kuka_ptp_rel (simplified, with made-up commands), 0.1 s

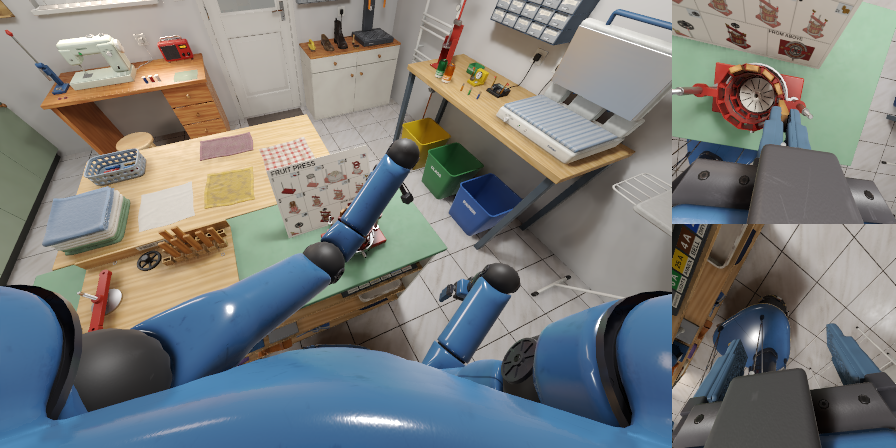R joints 40 -9 121 0 -112 -20, 300 -400 950, 0 0 -100, -34 -94 0, 94. L joints -39 47 70 -18 -107 56, 610 -125 1138, 31 14 -94, 41 -91 0, 9. Torso joints 790. Base. Camera 101 1 1704, 56 1 -83, 1 -100 0

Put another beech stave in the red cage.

L: PTP_REL {A1 -0.09, A2 -0.19, A3 -0.89, A4 -0.41, A5 0.64, A6 0.61}
L: GRIP(0.0)
